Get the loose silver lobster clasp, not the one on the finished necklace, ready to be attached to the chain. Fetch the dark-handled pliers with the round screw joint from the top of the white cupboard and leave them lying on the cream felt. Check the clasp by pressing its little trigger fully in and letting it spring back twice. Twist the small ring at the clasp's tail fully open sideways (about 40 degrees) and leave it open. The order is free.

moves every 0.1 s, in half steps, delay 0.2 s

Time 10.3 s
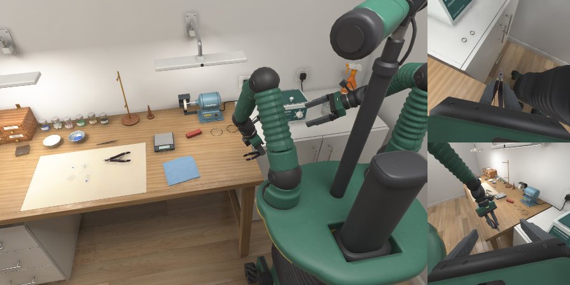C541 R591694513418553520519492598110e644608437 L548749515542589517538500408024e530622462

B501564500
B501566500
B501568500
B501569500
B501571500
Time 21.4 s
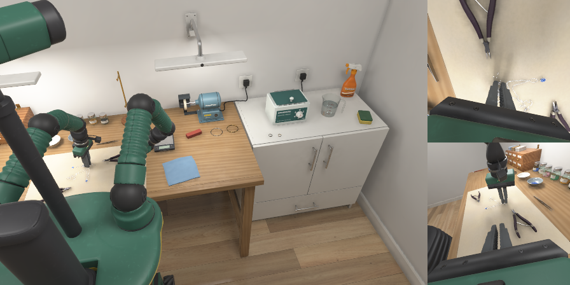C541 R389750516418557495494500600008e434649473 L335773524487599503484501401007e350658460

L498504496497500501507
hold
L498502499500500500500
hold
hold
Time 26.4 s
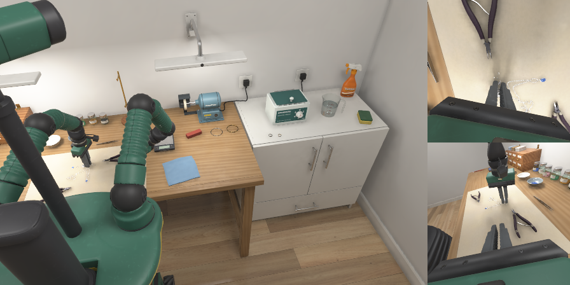C541 R389750516418557495494500600008e434649473 L335773525493600502484501401008e346658461

L498496496498490499500
L498496496498484499500
L498496496501476498500
L498496496501468498500
L499498494499466497500
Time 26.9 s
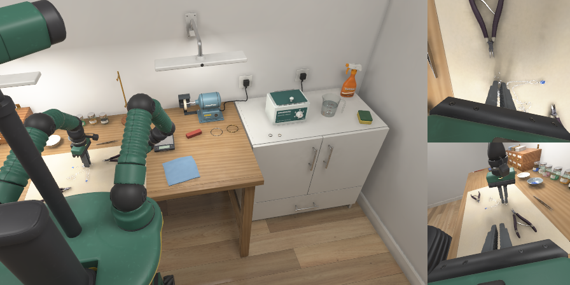C541 R389750516418557495494500600008e434649473 L334773524495600501495501400008e346658461

L501498496499470497500
L499498497501478498500
L498498496501484498500
hold
L498500499
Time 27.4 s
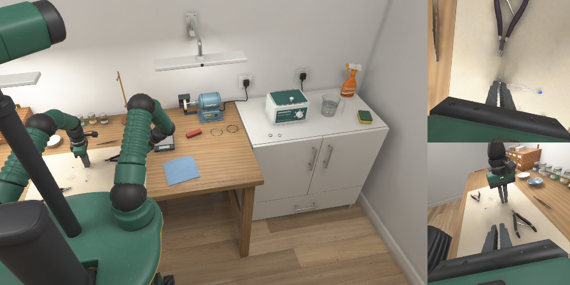C541 R389750516418557495494500600008e434649473 L334773524496600500520500402008e346658461

L498500499
hold
hold
hold
L498502499
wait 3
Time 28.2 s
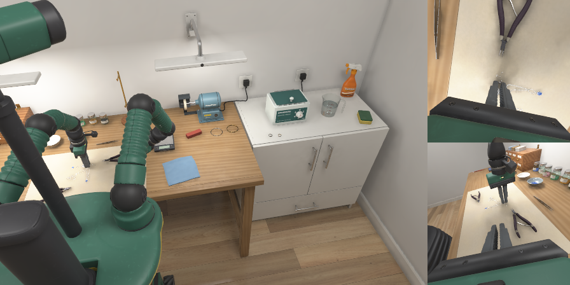C541 R389750516418557495494500600008e434649473 L334773524496600500520501402008e346659461

hold
L499500497499500504500
L498500499498500506500
L498498499499500504500
hold
hold
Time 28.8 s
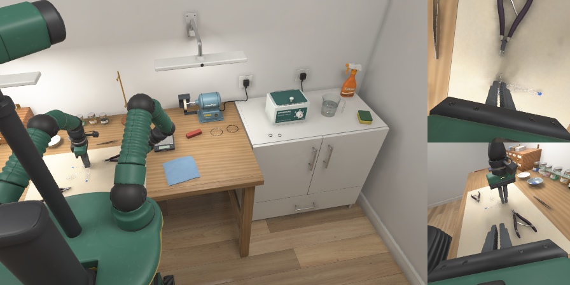C541 R389750516418557495494500600008e434649473 L334773524493600499520501402008e348659461

L499498497500500500497
hold
hold
L498498499500500500505
hold
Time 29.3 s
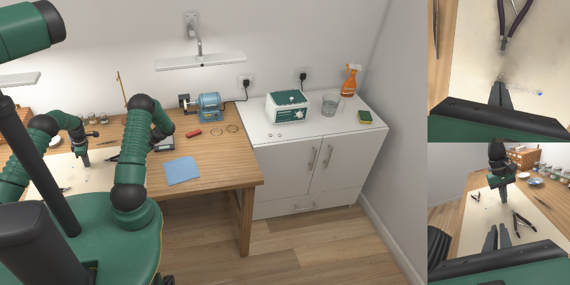C541 R389750516418557495494500600008e434649473 L334773524493600499520501402002e348659461

hold
hold
hold
hold
L499498497501500498500
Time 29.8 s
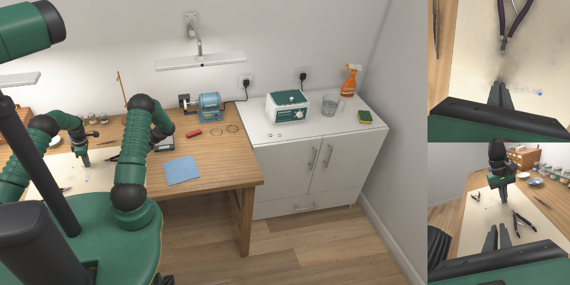C541 R389750516418557495494500600008e434649473 L334773524493600499521500402004e348660461

L498496496501500496500
L497496498501500496500
L498496499501500496500
hold
L499496497501500498500
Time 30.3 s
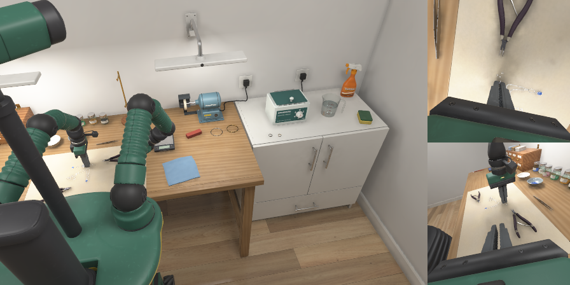C541 R389750516418557495494500600008e434649473 L334773524496600499520500402004e347659461

hold
L499496497500500500497
hold
hold
hold
